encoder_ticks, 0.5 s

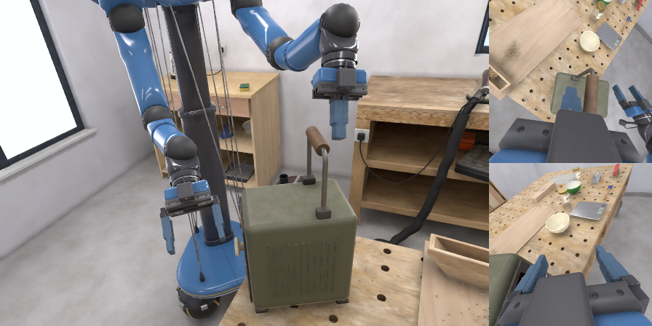R joints -4 33 69 -14 -43 20, 819 -195 1128, 86 -10 -50, -15 -99 -7, 94. L joints -3 66 50 15 -84 -9, 838 116 1303, 50 -29 -82, -30 -94 15, 0. Torso joints 830. Camera 1325 -229 1578, -83 25 -49, 33 94 -9
1997,2425,2829,1890,1559,2279,94,2012,2797,2619,2219,1090,1947,0,830

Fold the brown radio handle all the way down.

1998,2425,2830,1892,1558,2277,94,1953,2801,2610,2171,1087,2000,0,830
